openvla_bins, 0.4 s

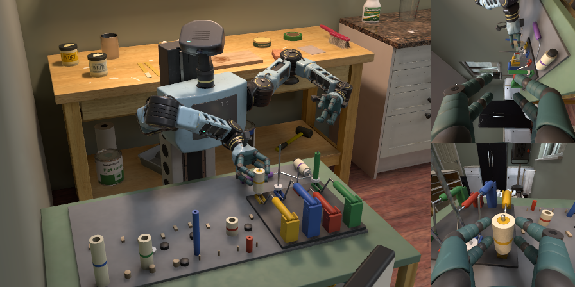R 134 104 1637, 39 65 -66, -91 19 -36, 38, tips 18 -27 130, 19 27 131, -19 27 131, -19 -26 130. L 391 -107 1864, -48 42 -77, 0 88 48, 34, tips 18 26 131, 19 -25 130, -19 -25 131, -19 25 131. Base. Camera 950, -1 -89 -46

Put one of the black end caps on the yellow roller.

128 126 127 128 128 128 105 128 128 129 128 128 128 128 128 128 128 128 129 128 128 128 128 128 128 80 128 128 128 128 128 128 128 128 128 128 128 128 128 128 128
